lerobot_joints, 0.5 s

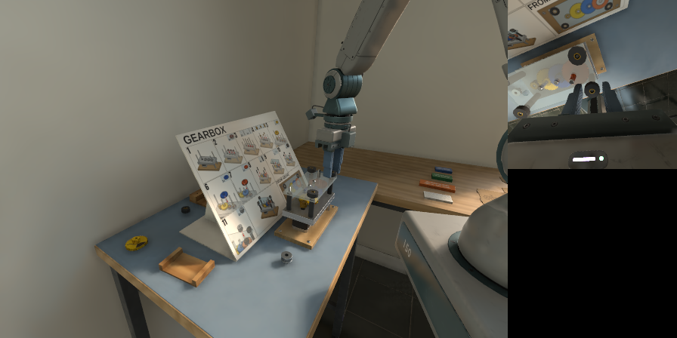R joints 53 22 0 128 0 31 -18, 290 -310 985, 0 0 -100, -58 -82 0, 33. Torso joints 600. Base. Camera 345 320 1231, 24 -90 -37, -97 -25 -1
{"j1.pos": 53.1, "j2.pos": 21.6, "j3.pos": -0.3, "j4.pos": 127.7, "j5.pos": -0.1, "j6.pos": 30.8, "j7.pos": -17.8, "grip.pos": 30, "t1.pos": 600.4, "forward.pos": 0.0, "left.pos": 0.0, "turn_left.pos": 0.0}

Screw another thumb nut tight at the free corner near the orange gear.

{"j1.pos": 68.4, "j2.pos": 22.5, "j3.pos": 17.0, "j4.pos": 127.7, "j5.pos": -11.9, "j6.pos": 31.4, "j7.pos": -77.2, "grip.pos": 30, "t1.pos": 600.4, "forward.pos": 0.0, "left.pos": 0.0, "turn_left.pos": 0.0}
